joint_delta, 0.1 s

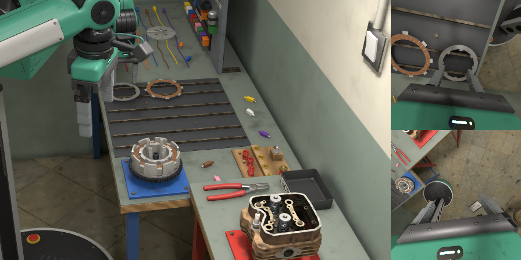R joints 156 81 -132 123 -70 105 -139, 394 -423 503, 0 0 -100, 0 -100 0, 110. L joints 47 94 -114 130 -145 42 -6, 181 446 55, 0 -1 -100, -92 -40 1, 56. Torso joints 769. Base. Camera 728 -1354 1138, -14 82 -56, 98 20 5

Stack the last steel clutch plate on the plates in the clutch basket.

R501501500501500501500500 L497491497493492498510500 B500500500
